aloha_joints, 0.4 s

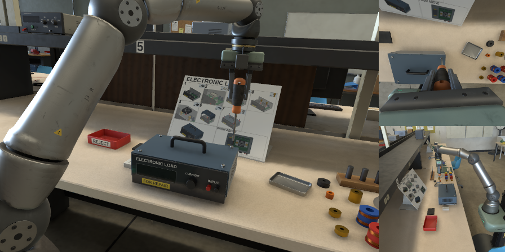R joints 26 27 -8 60 4 92 -38, 527 -285 265, 0 0 -100, 10 -99 0, 31. Torso joints 442. Base. Camera -194 -362 388, 91 28 -30, 31 -95 6
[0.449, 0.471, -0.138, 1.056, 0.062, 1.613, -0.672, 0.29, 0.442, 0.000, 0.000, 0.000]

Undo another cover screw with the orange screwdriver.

[0.358, 0.480, -0.304, 1.056, 0.141, 1.621, 0.224, 0.20, 0.442, 0.000, 0.000, 0.000]
